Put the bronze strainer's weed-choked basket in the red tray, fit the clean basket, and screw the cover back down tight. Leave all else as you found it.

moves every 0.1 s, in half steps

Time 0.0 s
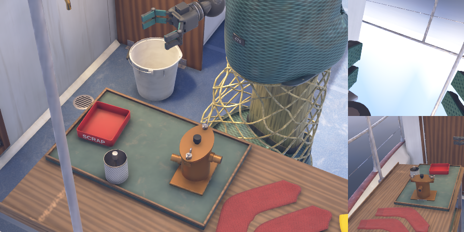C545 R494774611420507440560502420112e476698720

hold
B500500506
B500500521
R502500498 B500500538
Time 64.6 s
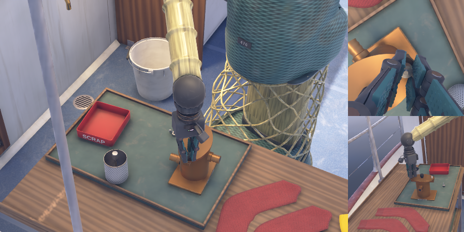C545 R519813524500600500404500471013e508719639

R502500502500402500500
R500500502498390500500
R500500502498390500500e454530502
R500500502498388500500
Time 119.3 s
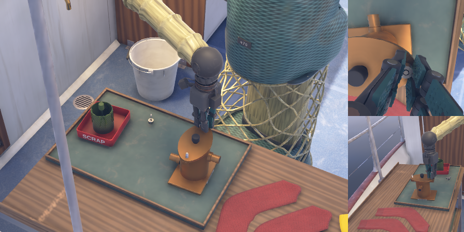C545 R533812553500600500577500564013e465742653

R502504498502608500500
R502504498502608500500
R504504498500608500500
R504502498500610500500
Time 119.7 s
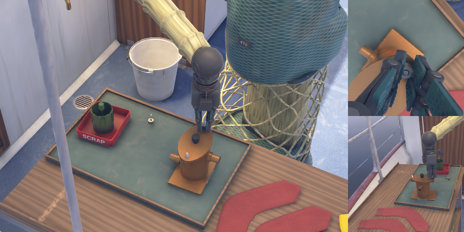C545 R532812553500600500599500488013e471733655

R504502498502610498500
R504502498502610498500e533458505
R504502498500612500500
R504502498500612500500
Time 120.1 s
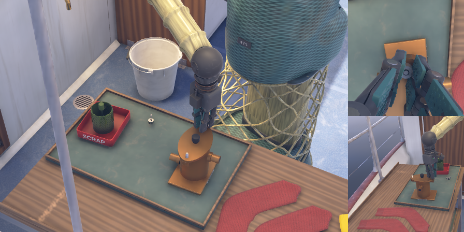C545 R532813553500600500558500419013e478723657

R506502497502612500500
R506502497502612500500
R506502497500612498500
R506502497500612498500
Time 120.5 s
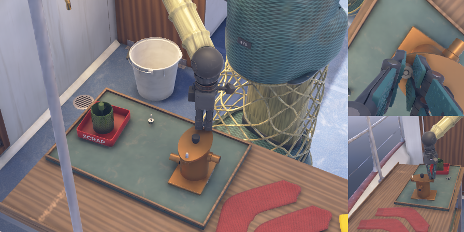C545 R532813553500600500489500401013e489712658

R506502497502612500500
R508502497502612500500
R508502497500602500500
R508500497500560500500
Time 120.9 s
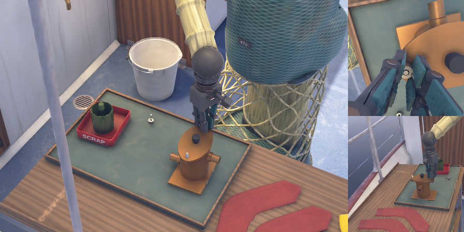C545 R532813554500600500415500448013e504702659

R506500497500522500500
hold
hold
R506500497500500498532
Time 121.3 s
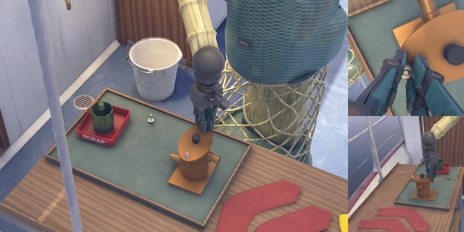C545 R532813554499600500410499456013e506701658

hold
hold
hold
R500500500500488500500
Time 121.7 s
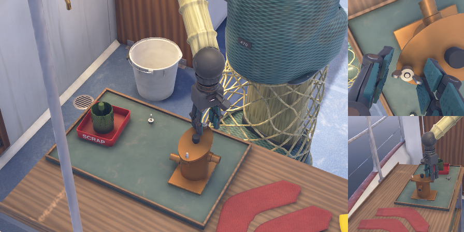C545 R533813553500600500410500456045e506702658

R498500500498448500500
R498500500498410500500
R498500502500392502500
R500500500500390502500
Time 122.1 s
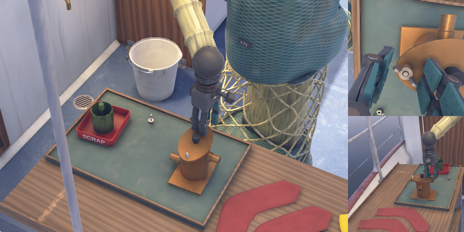C545 R533813553500600500448500414045e495708658

R502500500498390500500
R500500500498390500500
R498500500500390500500
R500500500500388500500
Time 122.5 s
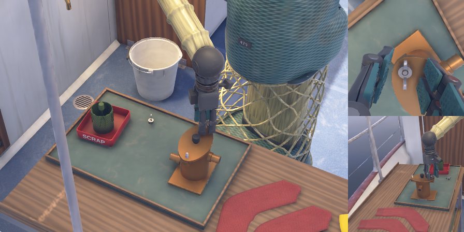C545 R533812553500600500529500404045e481719657

R500502500500390500500
R498500502498390502500
R500500500498390502500
R500500500500390500500
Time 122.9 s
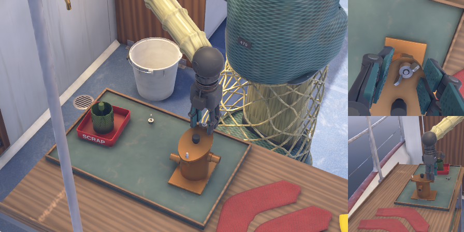C545 R533812553500600500590500457045e472730655

R500502500500392500500
R500502500498394500500
R500500502498394500500
R500500500500394502500
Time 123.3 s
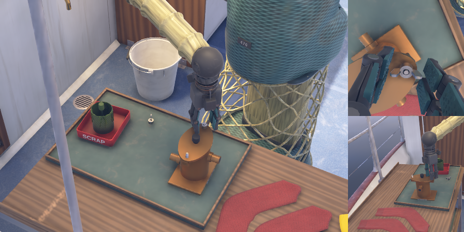C545 R533812553500600500596500527045e466740654

R500500500500394502500
R502500500500394500500
R500500500500394500500
R500500500500394500500
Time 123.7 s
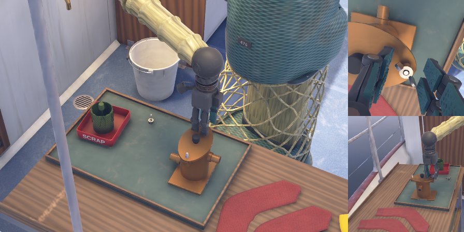C545 R533812553500600500539500592045e463749652

R502500500500394500500
R500500500498394500500
R500500500498396500500
R500500500498396502500
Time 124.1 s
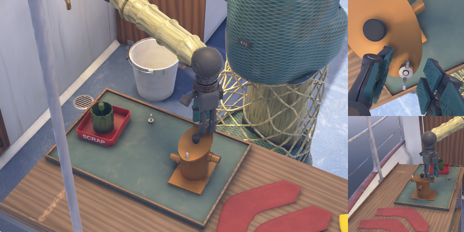C545 R533812553500600500462500592045e460756651

R500500500500394502500
R500500500500394502500
R500500500500394500500
R500500502500394500500
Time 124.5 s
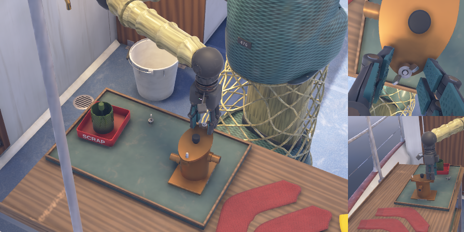C545 R533812553500600500411500546045e459762649

R500500500500396500500
R500500500498396500500e495532492
R500500500498408500500
R500500500500446500500
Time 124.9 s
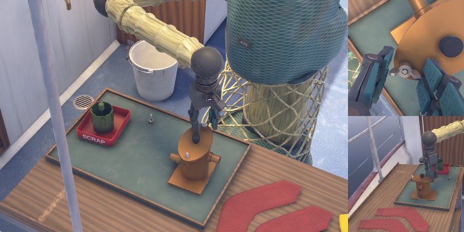C545 R533812553500600500407500464045e458768648

R502498500500482500500
hold
hold
R500500500500500500460
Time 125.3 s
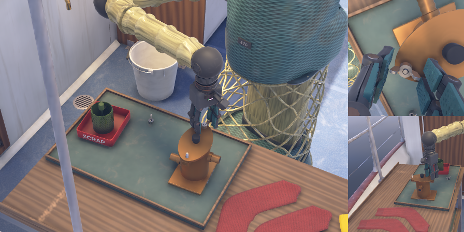C545 R533812553500600500410500456045e458769648

R500500500500500500460
R500500500500500500460
R500500500500500500474
hold
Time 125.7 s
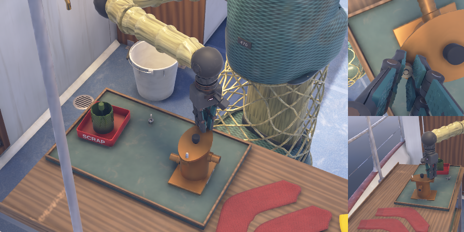C545 R533812553500600500410500456013e458769648

hold
R500500500500510502500
R500500500500548502500
R500500500500588500500
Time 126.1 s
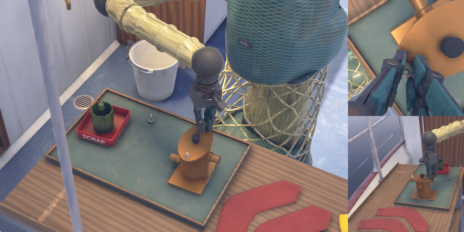C545 R533812553500600500402500479013e458767648

R500500500502604500500
R500500500502606500500e503480506
R500500500502606500500
R500500500502606500500
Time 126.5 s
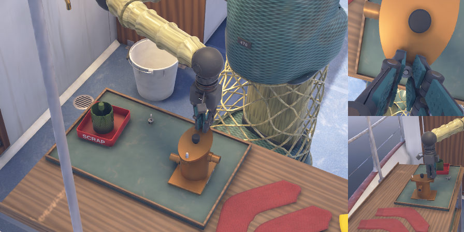C545 R533812553500600500417500555013e459762649

R500500500500606500500
R500500500500606500500
R500500500502606500500
R500500500502606500500
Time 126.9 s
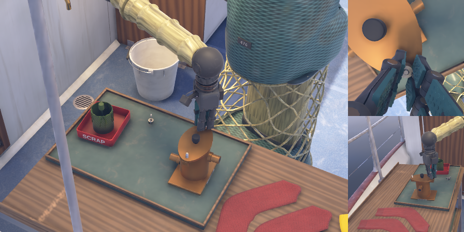C545 R533812553500600500482500598013e461755651

R500500500500606500500
R500500500500606500500e511470507
R500500500502604500500
R500500500502606500500
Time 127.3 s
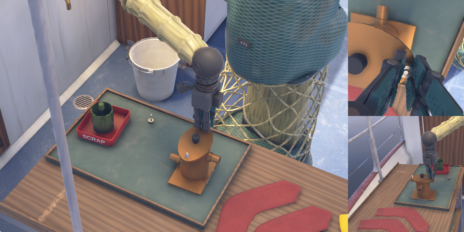C545 R533812553500600500549500587013e463748652

R500500500500606500500
R502500500500606500500
R502500500502606500500
R502500500502606500500
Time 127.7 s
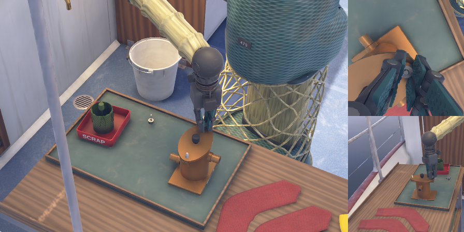C545 R533812553500600500597500525013e467739654

R502500500500606500500
R502500500500608500500
R502500500502610498500
R502500500502610498500
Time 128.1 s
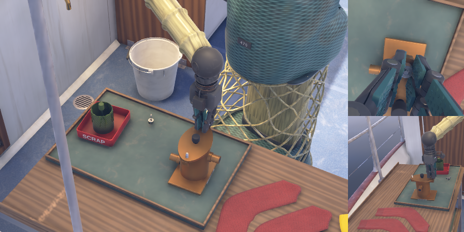C545 R532813553500600500579500439013e474729656

R504500498502610500500
R504500498500612500500
R504500498500610500500
R504500498502610500500
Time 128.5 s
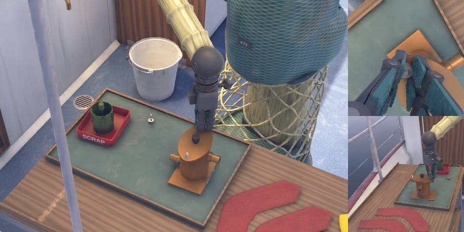C545 R532813553500600500518500402013e483718657

R504500498502612500500
R506500497500610500500
R506500497500610500500
R506500497500612498500
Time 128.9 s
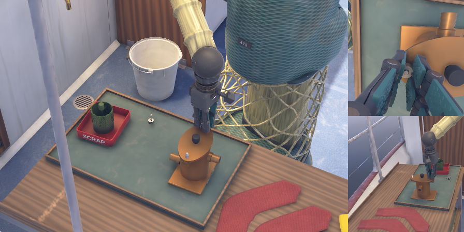C545 R532813553500600500431500428013e496707658

R506500497500598498500
R506500497500554500500
R506500497500516500500
hold
